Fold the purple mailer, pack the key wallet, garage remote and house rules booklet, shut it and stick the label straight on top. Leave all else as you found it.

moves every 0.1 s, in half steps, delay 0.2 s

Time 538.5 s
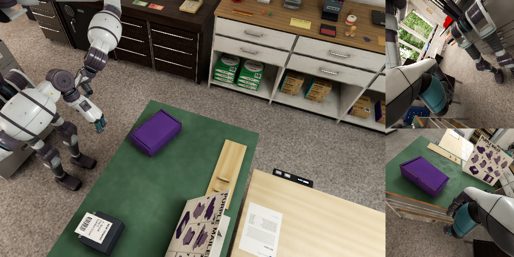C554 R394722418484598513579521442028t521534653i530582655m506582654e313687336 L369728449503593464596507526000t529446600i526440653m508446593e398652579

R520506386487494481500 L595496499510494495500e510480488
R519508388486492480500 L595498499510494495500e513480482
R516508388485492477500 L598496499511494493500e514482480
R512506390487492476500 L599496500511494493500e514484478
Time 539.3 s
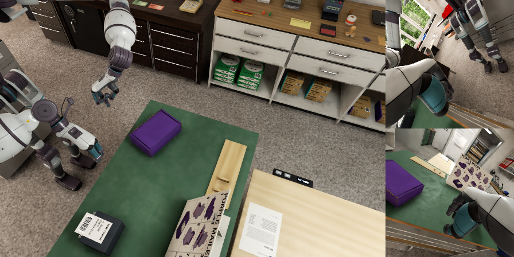C554 R402724377510599494586488450028t521534653i530583655m506582654e287676319 L406726450512596475594497534000t529446600i526440653m508446593e401647574

R482496401484492466500 L613492499506494492500e517488465
R475496408483492465500 L612496501506494492500e515490463
R470494414483492465500 L614494502506494492500e515492460
R466496419483494465500 L614494502505494491500e513492456
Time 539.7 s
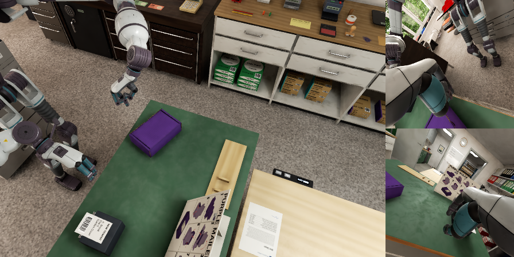C554 R400723356532593484583464458028t521534653i530583655m506582654e266670313 L429725450516597480592493538000t529446600i526440653m508446593e405645567

R463498424484494463500 L612496501505494491500e515494452
R463498426484494463500 L614494502505494491500e514494449
R460504432484492466500 L612498501504494493500e515498445
R462506434486494464500 L612496501502494491500e515498439
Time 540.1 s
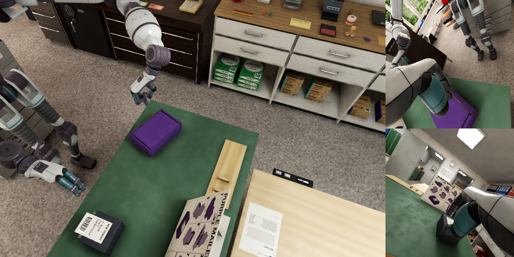C554 R394721339555580475573440467028t521534653i530583655m506582654e247663311 L453723451521596484590488541000t529446600i526440653m508446593e408644558

R468514436486494464500 L612494501503496490500e514496434
R472524440486494467500 L608494502503496490500e513498429
R482538450489496473500 L588500501502496491500e509500437
R494546461493498478500 L565498500501496493500
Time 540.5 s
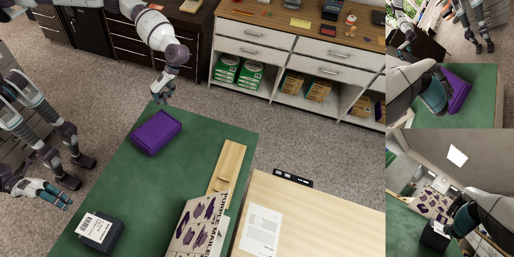C554 R389721327572564471559423476028t521534653i530583655m506582654e236659311 L473722452525596486589484543000t529446600i526441653m508446593e411644545

R509566477495498488500 L534498500501496493500
R519578487 L510502501502498494500
R517552496
R507518498
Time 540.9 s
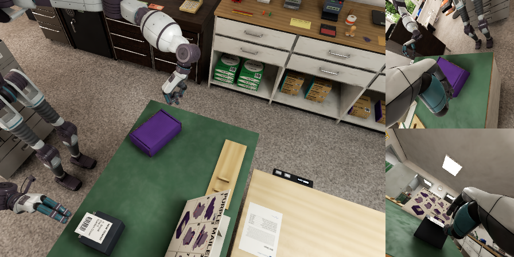C554 R388730318581550470547414482028t521534653i530583655m506582654e237667313 L487722452529595487587480546000t529446600i526441653m508446593e412644535

hold
hold
R513504498e511502499
R525506492
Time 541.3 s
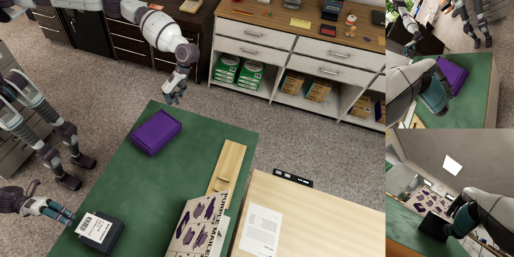C554 R390737317581550469547413483028t521534653i530583655m506582654e240672315 L487722452530595488586478546000t529446600i526441653m508446593e412644535

R530506489
R529508488502500501500
R534504487
R537500487
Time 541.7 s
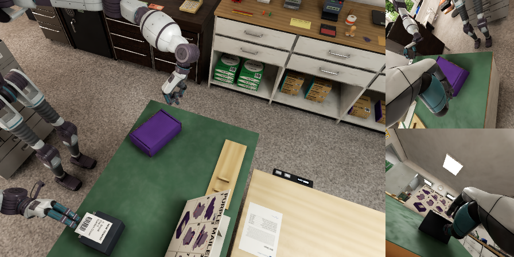C554 R394738316581550469547413483028t521534653i530583655m506582654e243674315 L487722452530595488586478546000t529446600i526441653m508446593e412644535

R526500491
hold
R500500500
hold
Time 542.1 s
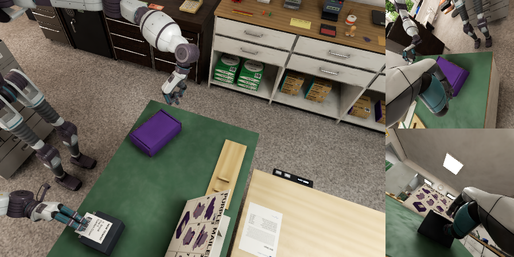C554 R401739314581550470547414482028t521534653i530583655m506582654e247678316 L487722452530595488586478546000t529446600i526441653m508446593e412644535

hold
hold
Rt500510500i500494500m500493501
hold
Rt501511500i500494500m500493501
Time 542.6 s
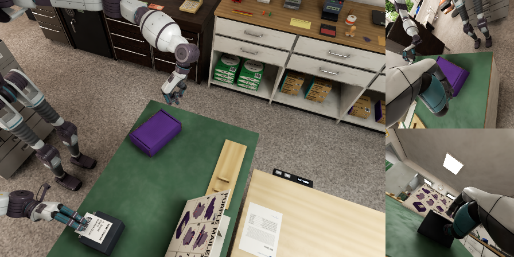C554 R400739314581550470547414482028t521534653i530583655m506582654e247678316 L487722452530595488586478546000t529446600i526441653m508446593e412644535

Rt501507500i500494500m500492500
Ri500494500m500493499
Ri500494500
Ri500495500m500494498
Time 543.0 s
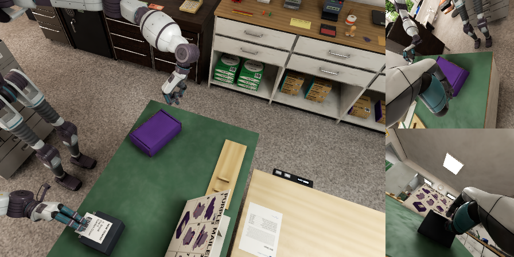C554 R400739314581550470547414482009t522545654i530576655m506574655e247678316 L487722452530595488586478546000t529446600i526441653m508446593e412644535

Rt500502499m500492497
Rt500504498i500495499m500490496
Rt499505498i499494498m500489495
Rt499507498i499493498m501489495
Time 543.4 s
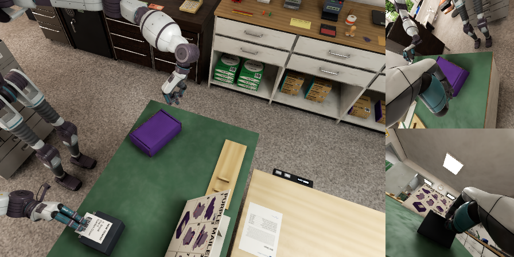C554 R400738314581550470547413482004t522546654i530570655m506570655e247677316 L487722452530595488586478546000t529446600i526441653m508446593e412644535

Rt500510497i499493497
R497504500t500512497m502489494
R493496502t500513497i500496498m502489494
R486484504
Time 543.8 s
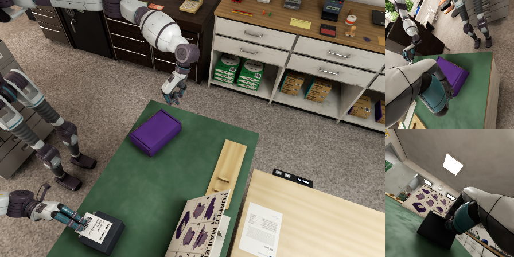C554 R401738314581550469546413483001t522546653i529568655m505569655e247677316 L487722452530595488586478546000t529446600i526441653m508446593e412644535

R481474507
R477464509t497497500i501500501m498502502
R478456507t497495500i501501501m498506503
R484458507t497492500m497511505
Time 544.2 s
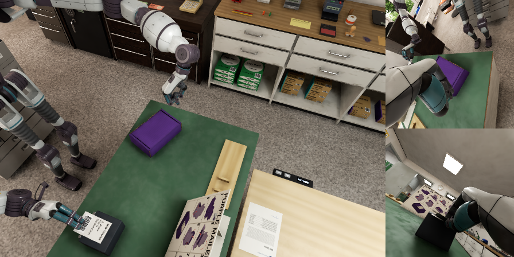C554 R399735314581550470547413482000t522550653i529568654m508565653e245675315 L487722452530595488586478546000t529446600i526441653m508446593e412644535

R492474504t498492500m499503501
Rt499496500m500498499
Rt501501500
Rt503508500
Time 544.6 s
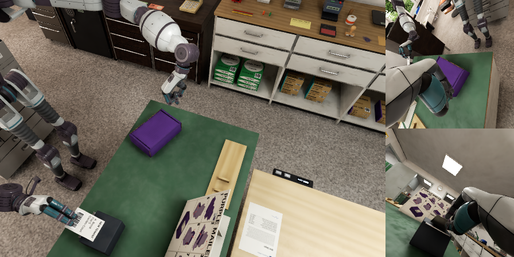C554 R395727316581550469547414482007t519544653i530569655m505573657e241669313 L487722452530594488586478546000t529446600i526441653m508446593e412644535

Rt503509500
Rt502508500
Rt502505500
Rt501503500
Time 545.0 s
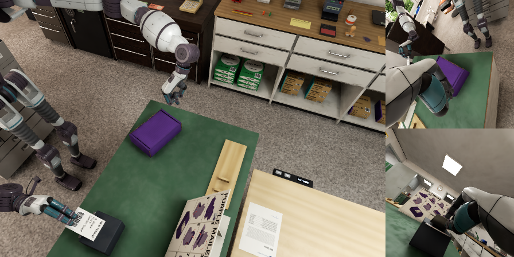C554 R395727316581550470547414482001t521548653i530569655m505569655e241669313 L487722452530595488586478546000t529446600i526441653m508446593e412644535

Rt501504499i499499499
R498484499t501505499
R497454500t502506499e492468491
R497436503t502506499i499497498e489458488
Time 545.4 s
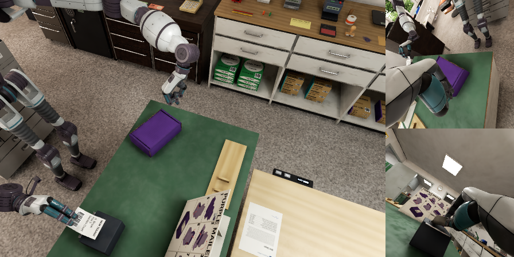C554 R395727316581550470547414482000t522552653i530569655m505569655e241669313 L487722452530595488586478546000t529446600i526441653m508446593e412644535

R501436508i499495498
R512450526502500504500i500493498
R528462550502502507500i501491498 L502500501
R543476573502502510500
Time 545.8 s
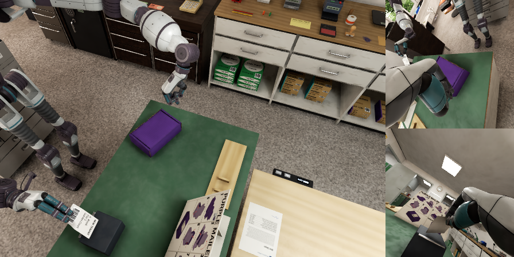C554 R395717316581550470547414482000t522555653i529570655m505569655e239663312 L487722452530595488586478546000t529446600i526441653m508446593e412644535

R553488589501502511500
R559492597500502513500e564544507
R559498600500502513500e575548511
R558500599498502512500e579552518
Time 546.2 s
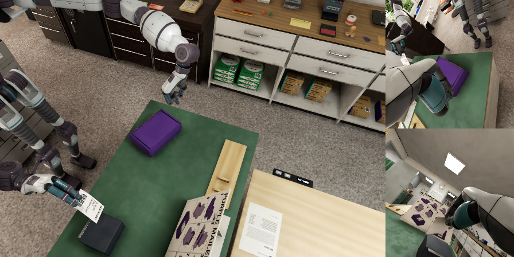C554 R402711330577556469552417480000t522554654i531568655m505569655e245667312 L487722452530595488586478546000t529446600i526441653m508446593e412644535

R556506600499502510500e583556523
R558502599499502510500e589554528
R558504599499502510500e594554535
R559504600498502509500e597552540
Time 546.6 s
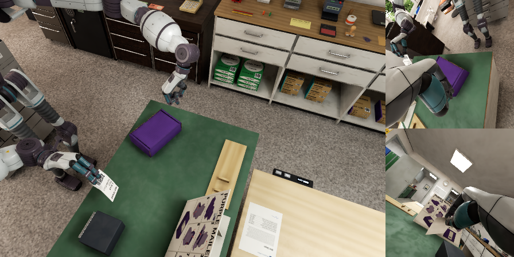C554 R414711350572562467559422480000t522554654i531568655m505569655e261677316 L487722452530595488586478546000t529446600i526441653m508446593e412644535

R559504600496504507500e599550547
R556506600496504507500e599548553
R556504600495504506500e599546560
R556506600495504506500e599542566
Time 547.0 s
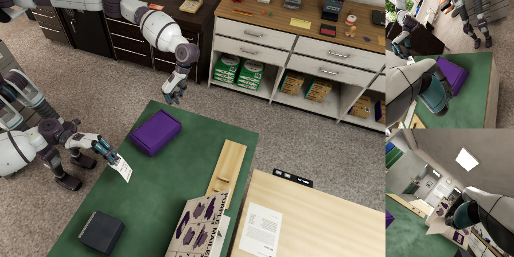C554 R426713371567566465563425479000t522554654i531568655m505569655e281688324 L487722452530595488586478546000t529446600i526441653m508446593e412644535

R556502600493504505500e598538570
R556504600493504505500e596534576
R558504599492504504500e593530582
R558500599492506501500e591524588
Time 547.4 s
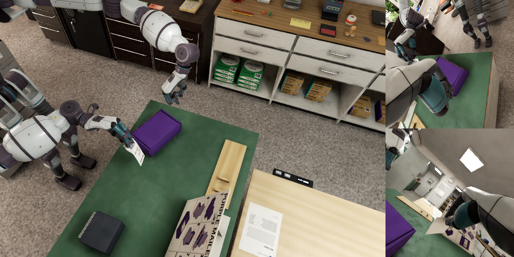C554 R438714391562568461566427480000t522554654i531568655m505569655e302697337 L487722452530594488586478546000t529446600i526441653m508446593e412644535

R556502600492506501500e589520593
R555504599492506501500e583516594
R553504595492506501500e576512593
R539502572492504501500e557506572
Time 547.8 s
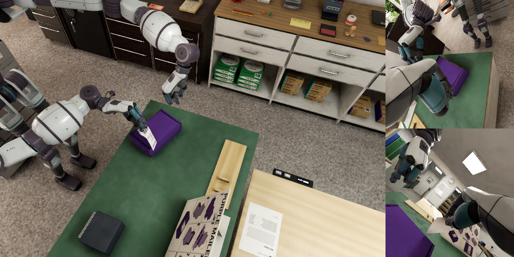C554 R450714411560566454566428481000t522554654i531568655m505569655e321703355 L487722452530595488586478546000t529446600i526441653m508446593e412644535

R519500537
L498498499
hold
hold
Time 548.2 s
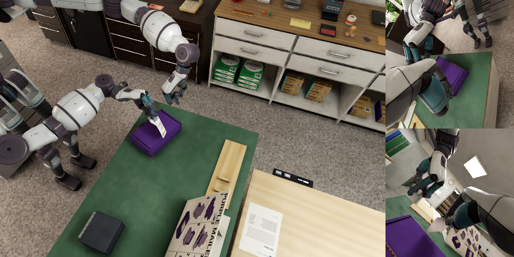C554 R458715426557564449566427483000t522554654i531568655m505569655e333704370 L488722453530595488586478546000t529446600i526441653m508446593e412644536

R500500500
hold
R503500500 L503502503
L502502501
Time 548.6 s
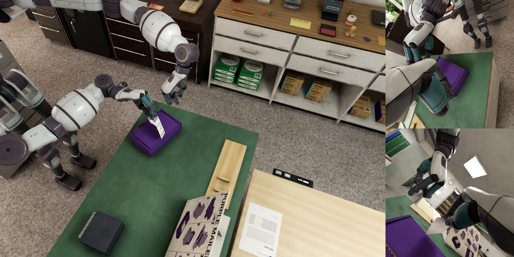C554 R457715426558564449566427483000t522554654i531568655m505569655e332704370 L487722452530595488586478546000t529446600i526441653m508446593e412644536

hold
R500500500
hold
R502498501501502498500
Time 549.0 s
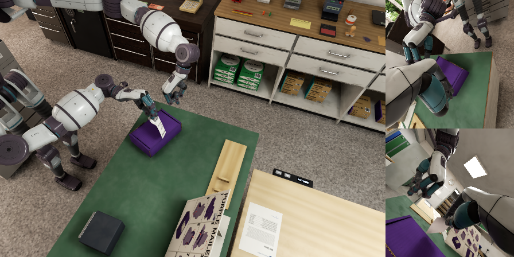C554 R458715426558564449566427483000t522554654i531568655m505569655e332704370 L487722452530595488586478546000t529446600i526441653m508446593e412644535

R500496500508510494500
R497496500514520486500
R497498500520526483500
R497500500518526481500
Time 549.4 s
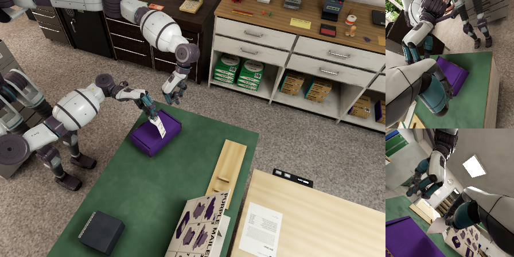C554 R458714426557564449564426480000t522554654i531568655m505569655e333705371 L487722452530595488586478546000t529446600i526441653m508446593e412644535

R498498499518526481500e510516547
R498500499517526483500
R498500499517528483500
R497504500517528483500
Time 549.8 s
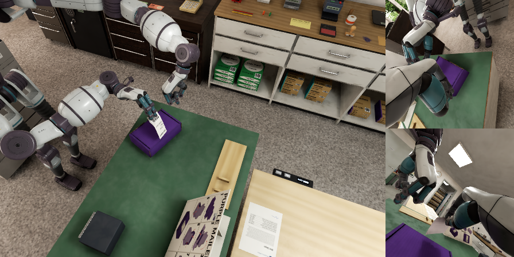C554 R457714425556565448549424458000t522554654i531568655m505569655e333710380 L487722453530595488586478546000t529446600i526441653m508446593e412644535

R498500499518526481500
R498498499518526481500
R497500497518526481500e514506549
R498500499516526485500
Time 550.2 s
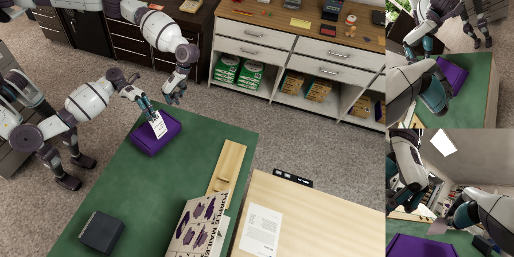C554 R457714425554565447530426440000t522554654i531568655m505569655e335713391 L487722452530595488586478546000t529446600i526441653m508446593e412644535

R498500499511516491500
hold
R498500499500502500500
hold
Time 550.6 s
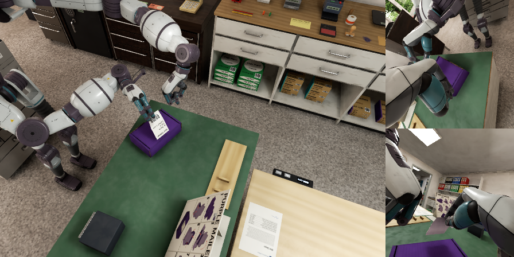C554 R456714424553565446513431429000t522554654i531568655m505569655e337715399 L487722452530595488586478546000t529446600i526441653m508446593e412644535

L500500500501496498500
L498502496501484498500
L498502490501470498500
R500500500 L499500489502462501500
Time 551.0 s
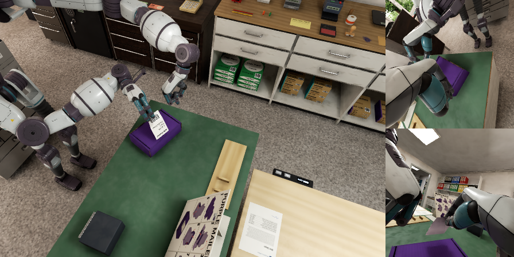C554 R456714424552566445511431428000t522554654i531568655m505569655e337715400 L487722452531594488586478546000t529446600i526441653m508446593e412644536

L498500487502462501500e500490518
L498502487502462501500e500488518
L498502487501462498500e499488517
L498500490500462500500e497490516
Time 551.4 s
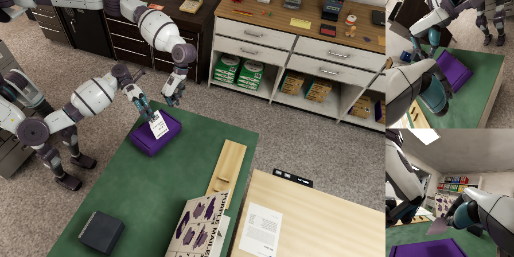C554 R456714424552565445511431428000t522554654i531568655m505569655e337715400 L487722451532595498572477565000t529446600i526441653m508446593e412643539

L496500489500462500500e498488514
L496508489502462501500
L498504487500462500500
L500496487500462500500
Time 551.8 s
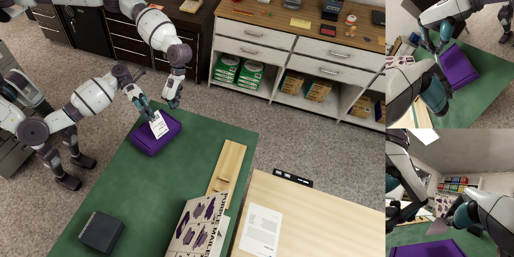C554 R456714424552565445511431428000t522554654i531568655m505569655e337714400 L487722449531595508551477582000t529446600i526441653m508446593e412640542

L498500487500462500500
L495504488500462500500e502480501
L496502489501462498500
L498500487501462498500
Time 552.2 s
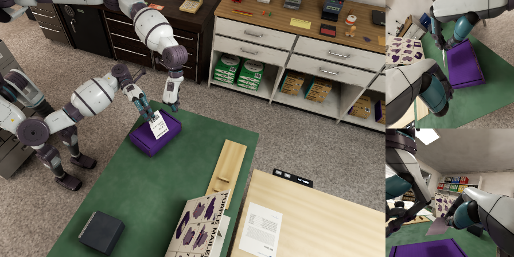C554 R456714424552566445511431428000t522554654i531568655m505569655e337715400 L486723446527595517527476593000t529446600i526441653m508446593e412639543

L496504486500460500500
L494504485498460499500
L494500485500462497500
L492502485500462497500e502472486
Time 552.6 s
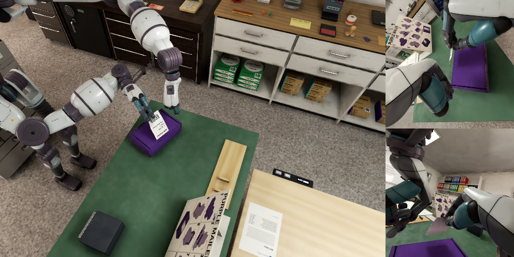C554 R456714424552566445511431428000t522554654i531568655m505569655e337715400 L485724444521595524500475597000t529446600i526441653m508446593e412634542

R500502500 L490504484501462498500e503470481
R500504500 L488502480500462497500e502472479
R497510503 L484508479500462497500e502478476
R496514505 L485502474501462496500
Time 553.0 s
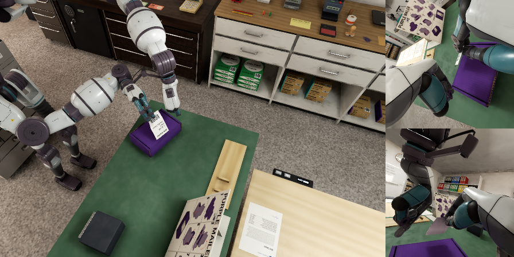C554 R456714424552565445511431428000t522554654i531568655m505569655e337714400 L483724441514595529472476593000t529446600i526441653m508446593e412629539

R492522506 L481502473501462496500
R490528505 L478506473502462494500
R490524505 L481504473502462494500
R491522508498500496500 L481502473501462493500
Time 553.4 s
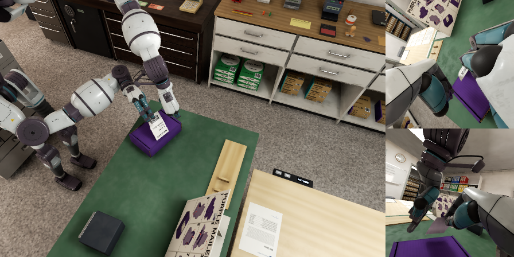C554 R455717425552566445511431428000t522554654i531568655m505569655e336716401 L480725436507594532448476582000t529446600i526441653m508446593e413625533

R488524511497500495500 L479506475502462491500e501486456
R488524511495500496500 L478506476503462490500e500486450
R489520509495500496500 L478504473505462491500e500492448
R489520507497500495500 L478508473503464490500e499498449
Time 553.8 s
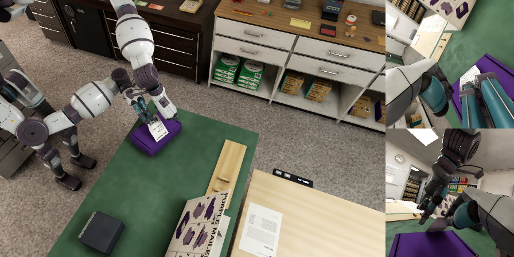C554 R453722427554564445510430429000t522554654i531568655m505569655e334718402 L475726431502594534426478564000t529446600i526441653m508446593e413622526

R491520508497500495500 L478512476504466485500e497500448
R492516509495500496500 L477510475504466483500e494500445
R492516509497500497500 L474510475504466480500e492504438
R490520505497500497500 L473518477505468478500e492510438
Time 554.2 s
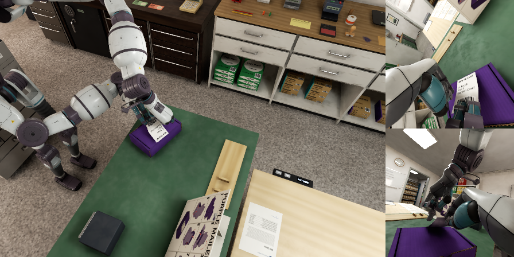C554 R451726428556560443507428431000t522554654i531568655m505569655e332720402 L471728426500593537411483542000t529446600i526441653m508446593e413621516

R493520505497500495500 L473518477504472477500e492516441
R492522506497500495500 L471522478502474473500e493538455
R495518506497500495500 L474520481501478472500e495556472
R497512503497500497500 L482516490501488480500e497546485
